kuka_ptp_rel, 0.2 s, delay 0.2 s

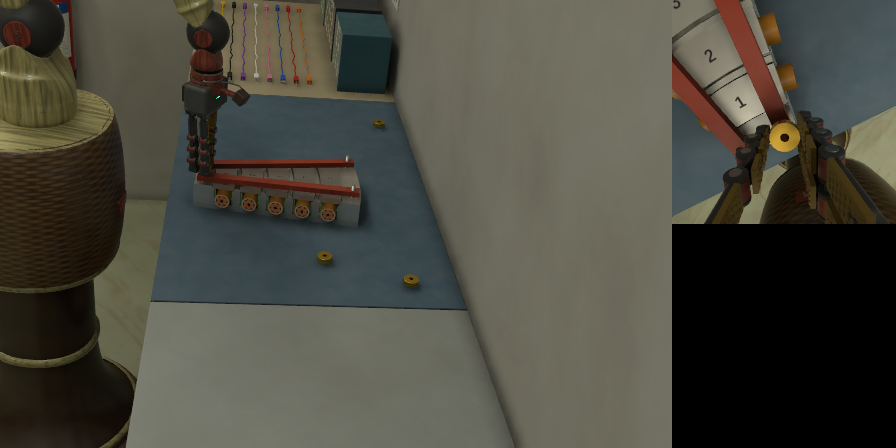R joints 4 -8 42 120 1 27 -165, 380 -18 105, -1 1 -100, -34 -94 0, 27. Torso joints 279. Base. Camera 641 -1599 935, 1 86 -51, 99 4 10

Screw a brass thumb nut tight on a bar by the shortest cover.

PTP_REL {A1 -0.04, A2 -0.01, A3 0.00, A4 0.01, A5 -0.02, A6 0.00, A7 0.06}
GRIP(18.8)
